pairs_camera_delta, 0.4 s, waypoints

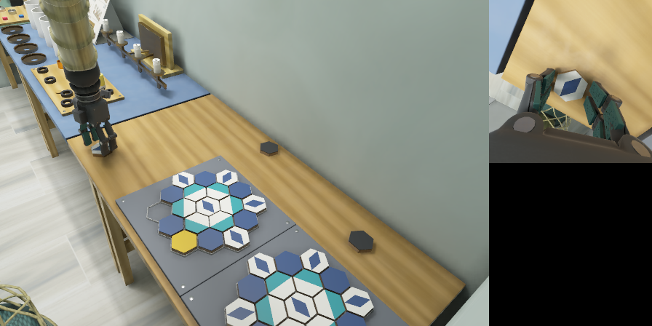R -427 -60 1059, -6 76 64, 84 39 -39, 64. Base. Camera 1488, 6 -77 -64

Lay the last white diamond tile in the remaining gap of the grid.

position x=+0 y=+5 z=+4 rotation rx=+0.0 ry=+0.0 rz=+0.0 grip=-3 | base forward=+0 left=+0 turn_left=+0.0
